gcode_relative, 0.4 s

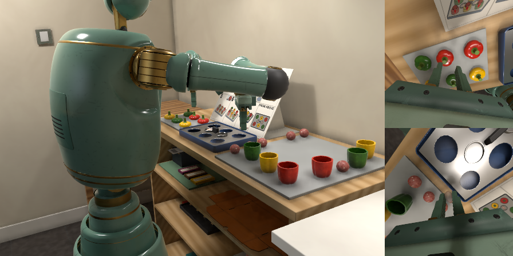R 473 -150 883, -1 0 -100, 57 82 0, 17. L 560 293 890, -1 1 -100, -62 -78 0, 31. Base. Camera -380 -1092 1244, 53 80 -27, 82 -57 -6

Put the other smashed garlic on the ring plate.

T1 G91 G1 X-14.0 Y84.9 Z-7.2 A-0.1 B-0.2 C26.8 S13.9
